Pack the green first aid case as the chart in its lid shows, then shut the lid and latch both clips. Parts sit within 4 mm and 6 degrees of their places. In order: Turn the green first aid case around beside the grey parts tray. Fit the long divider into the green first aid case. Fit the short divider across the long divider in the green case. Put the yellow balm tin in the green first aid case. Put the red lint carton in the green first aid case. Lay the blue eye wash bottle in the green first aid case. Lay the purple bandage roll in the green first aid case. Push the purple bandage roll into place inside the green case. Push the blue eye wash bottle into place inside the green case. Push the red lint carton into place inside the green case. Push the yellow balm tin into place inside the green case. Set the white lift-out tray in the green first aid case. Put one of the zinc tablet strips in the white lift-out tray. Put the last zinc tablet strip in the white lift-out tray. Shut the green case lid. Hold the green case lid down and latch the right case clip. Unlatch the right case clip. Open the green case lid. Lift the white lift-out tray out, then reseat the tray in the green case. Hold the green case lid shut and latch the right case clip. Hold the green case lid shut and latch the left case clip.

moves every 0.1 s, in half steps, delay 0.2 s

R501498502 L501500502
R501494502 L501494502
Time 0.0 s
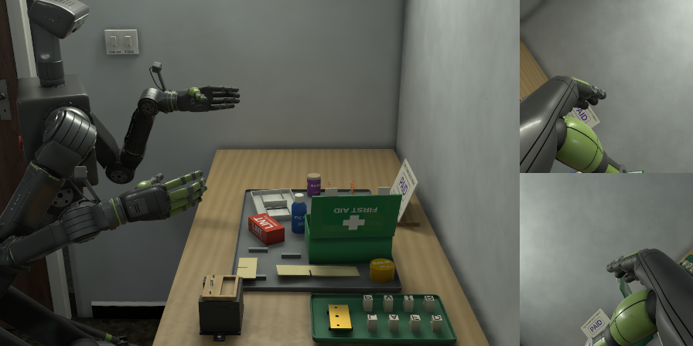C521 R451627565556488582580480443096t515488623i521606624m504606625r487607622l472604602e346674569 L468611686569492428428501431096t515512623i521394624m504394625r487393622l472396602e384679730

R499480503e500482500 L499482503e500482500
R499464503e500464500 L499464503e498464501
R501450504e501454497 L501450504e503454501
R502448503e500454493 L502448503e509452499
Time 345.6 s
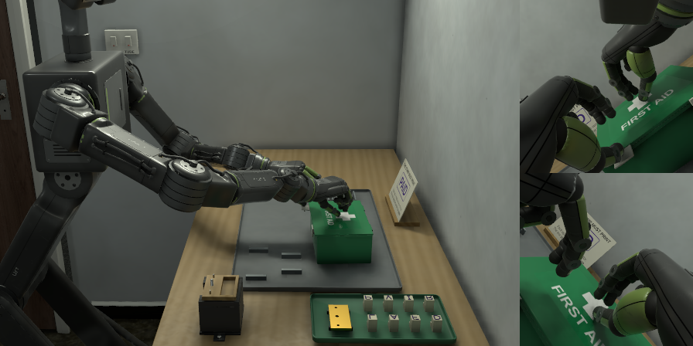C521 R546672622542587527571450550005t515537624i524558625m506557625r490540566l478539560e456623545 L528669636560579489422561517032t515477624i524430625m506430625r490460566l479461560e435657707

hold
R498504501t501496501
Rt501495501
hold
Rt501494501
R498510501
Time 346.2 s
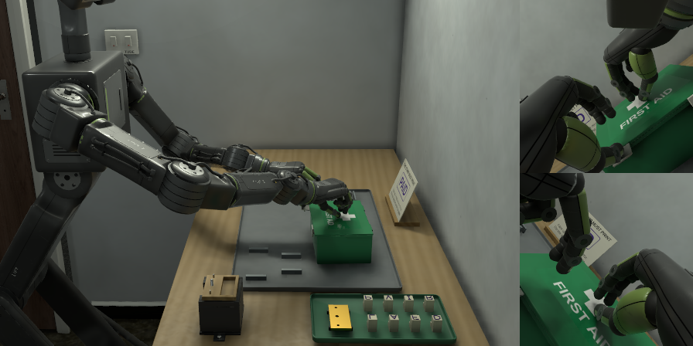C521 R546673622543586527571450549003t515539623i524558625m506557625r490540566l478539560e456623545 L528670636560579489422561517032t515477624i524430625m506430625r490460566l479461560e435658707

R498516501t501493502
R497520502
R497524502t500491503
R499528503t500489503 L501500502498500501500
R499530503t500486504
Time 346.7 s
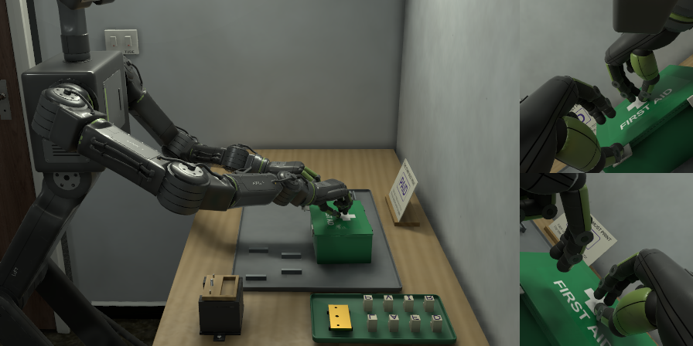C521 R546674622543586527571449549000t515542622i524558625m506557625r490540566l478539560e456625545 L528669636560579489422561517032t515477624i524430625m506430625r490460566l479461560e435657707

R497532502t499483505
R496532501t499480506
R494534499t499476506
R496536501t499473507i500499500
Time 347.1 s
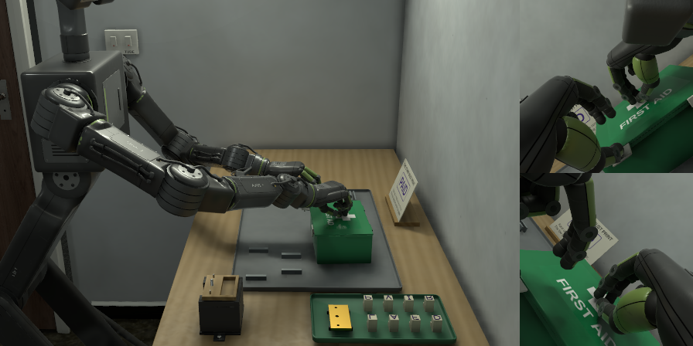C521 R546675622543586528570449549000t516548620i524558625m506557625r490540566l478539560e455626546 L528669636560580488422561516032t515477624i524430625m506430625r490460566l479461560e435657707

R496536501t499470507
R496538501t499467507
Rt499464507
Rt499461507
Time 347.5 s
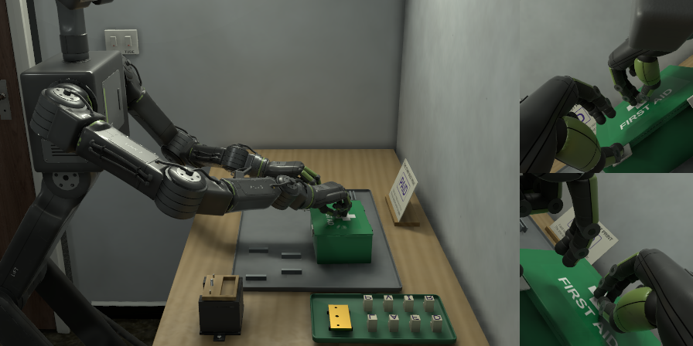C521 R545675622544585528570448549000t516549620i524558625m507558625r490540566l478539560e455627546 L528669636560579488422561516032t515477624i524430625m506430625r490460566l479461560e435657707

Rt499459507
Rt499457506
Rt500456506
R496542498t500455506 L503506501
Rt501455506 L501510502
R493544497 L498514501499500498500
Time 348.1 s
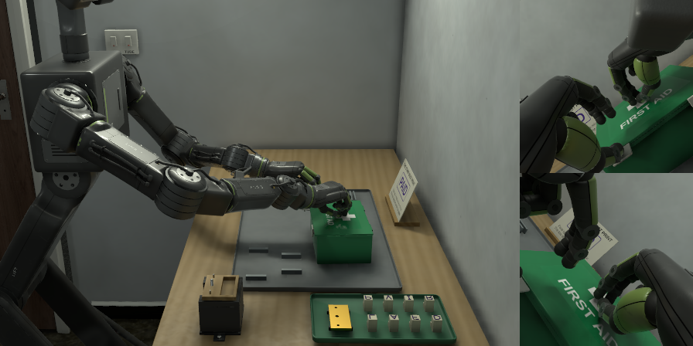C521 R546675623544585528570447549000t515546620i524557625m507557625r490540566l478539560e455627546 L528669636560579488422561516032t515477624i524430625m506430625r490460566l479461560e435658707

L498514501499500496500
Rt502455505 L498514501499500496500
L500512500498500494500
Rt503455505 L501512502498500494500
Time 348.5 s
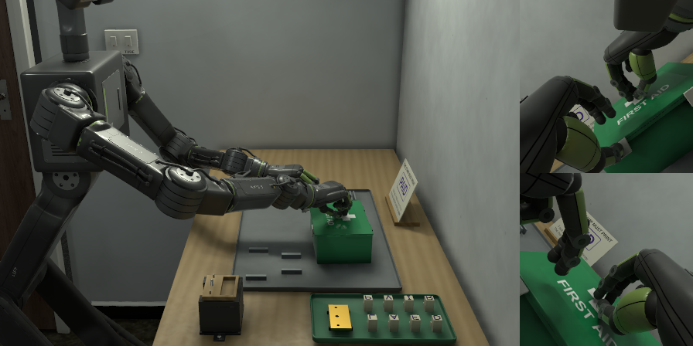C521 R546675623544585529570447549000t515546621i524557625m506557625r490540566l478539560e455627546 L527672636561578488424562516032t515476624i524430625m506430625r490460566l479461560e432659707

L503512501497500492500
L503512501497500492500
Rt503455506 L503510501499500491500
L506508501500500493500
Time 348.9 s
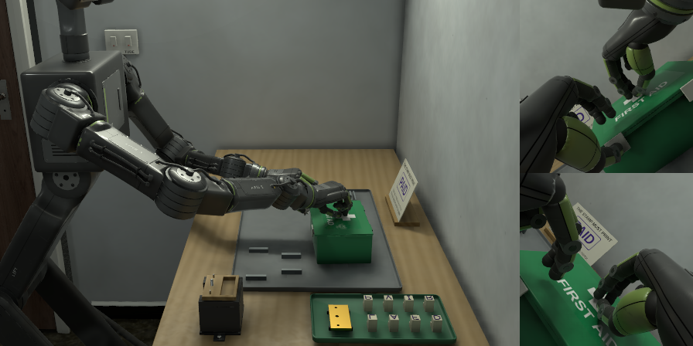C521 R546675623544585528570447549000t516545620i524557625m506557625r490540566l478539560e455627546 L527675636565575487427566515032t515476624i524430625m506430625r490460566l479461560e429661706

Rt503455506 L506508501499500496500
Rt503455506 L503504501
hold
Rt504455506
